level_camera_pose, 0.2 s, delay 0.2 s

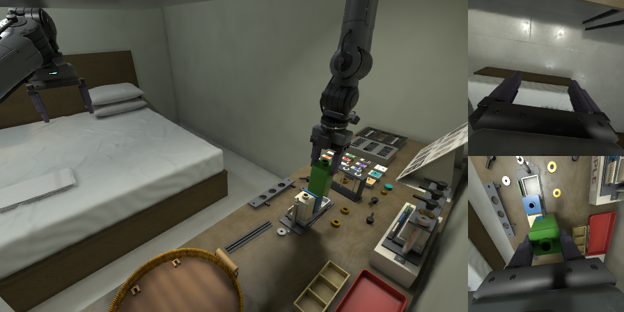R 266 369 560, 0 100 0, 66 0 -75, 51. L -462 206 594, 0 100 0, -77 0 -64, 94. Base. Camera 1423, -1 51 86, 100 1 0
R567592390500600500566500425051 L385551399500600500423500436094 B500500500

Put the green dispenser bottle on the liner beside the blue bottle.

R579592410500600500566500425042
